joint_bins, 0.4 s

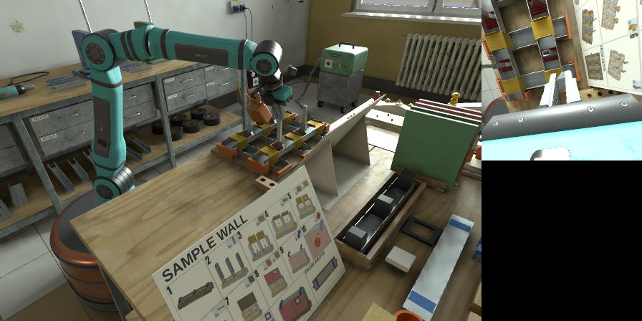R joints -11 9 87 18 74 118, 768 198 230, 12 32 -94, 94 -35 0, 14. Base. Camera 1058 -745 664, -36 76 -53, 91 41 -4

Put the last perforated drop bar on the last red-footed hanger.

114 129 127 125 124 142 0 128 128 128
